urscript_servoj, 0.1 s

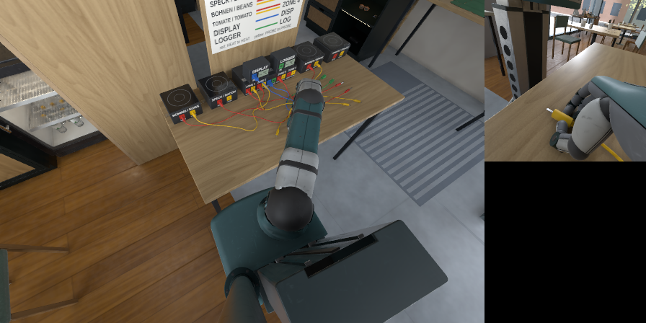R joints 39 81 45 101 -134, 412 -335 796, -51 -14 -85, -27 96 0, 4, tips 18 31 105, 19 57 107, 6 43 74. Torso joints 646. Base. Head -23 62. Camera -1 148 1579, 43 -18 -88, -39 -92 0
servoj([0.6889, 1.4179, 0.7881, 1.7634, -2.3363])
rq_move(245)
set_thumb([0.018, 0.031, 0.105])
set_index([0.019, 0.057, 0.107])
set_middle([0.006, 0.043, 0.074])
set_torso([0.646])
set_base([0.000, 0.000, 0.0000])
set_head([-0.3959, 1.0825])

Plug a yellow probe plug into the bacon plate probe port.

servoj([0.6884, 1.4244, 0.7826, 1.7639, -2.3353])
rq_move(255)
set_thumb([0.019, 0.047, 0.097])
set_index([0.022, 0.043, 0.098])
set_middle([0.006, 0.043, 0.072])
set_base([0.000, 0.000, 0.0002])
